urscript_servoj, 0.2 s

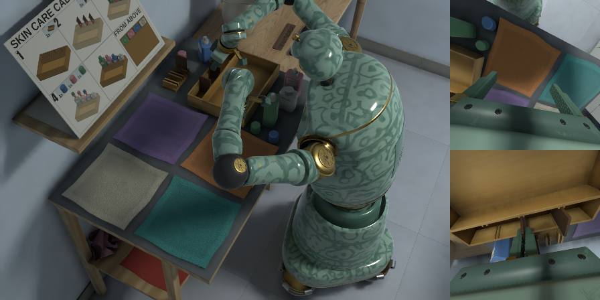R joints 128 43 -101 112 -129 98 -129, 596 -187 81, 37 -5 -93, 18 98 1, 4. L joints 147 45 -93 126 163 -114 119, 406 162 187, 0 0 -100, 0 100 0, 110. Torso joints 124. Base. Camera 120 1198 1481, 18 -58 -79, -95 -31 1
servoj([2.2387, 0.7430, -1.7646, 1.9593, -2.2479, 1.7036, -2.2509]) # right
rq_move(245) # right
servoj([2.5743, 0.7865, -1.6217, 2.2020, 2.8370, -1.9966, 2.0835]) # left
rq_move(0) # left
set_torso([0.124])
set_base([0.000, 0.000, 0.0000])

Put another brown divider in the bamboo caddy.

servoj([2.2273, 0.7458, -1.7691, 1.9641, -2.2578, 1.6939, -2.2422]) # right
rq_move(254) # right
set_base([0.000, 0.000, 0.0003])
